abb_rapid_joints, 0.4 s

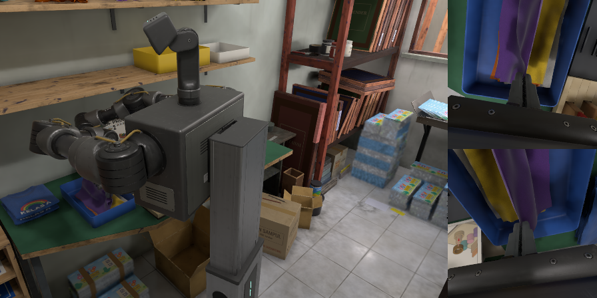R joints 84 -2 -117 45 -61 1 -20, 686 -111 94, 24 -7 -97, 31 95 0, 2. L joints 86 -7 -114 85 -63 -17 -16, 501 -52 94, 24 -8 -97, -31 -95 0, 3. Torso joints 822. Base. Camera -437 734 895, 40 -79 -46, -89 -46 2
T_ROB_R: MoveAbsJ [84.2,-1.6,-117.2,45.4,-60.9,0.7,-19.9], vmax, fine, tool0;
T_ROB_R: g_MoveTo 2.2;
T_ROB_L: MoveAbsJ [85.5,-7.4,-113.6,85.2,-62.9,-16.6,-15.6], vmax, fine, tool0;
T_ROB_L: g_MoveTo 2.8;
Set_torso [821.9];
Set_base [0.0,0.0,0.0];

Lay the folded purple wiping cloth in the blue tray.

T_ROB_R: MoveAbsJ [82.0,-0.1,-118.0,43.4,-59.6,2.8,-22.7], vmax, fine, tool0;
T_ROB_R: g_MoveTo 0.0;
T_ROB_L: MoveAbsJ [82.7,-11.6,-114.5,77.3,-62.3,-13.4,-18.5], vmax, fine, tool0;
T_ROB_L: g_MoveTo 4.1;
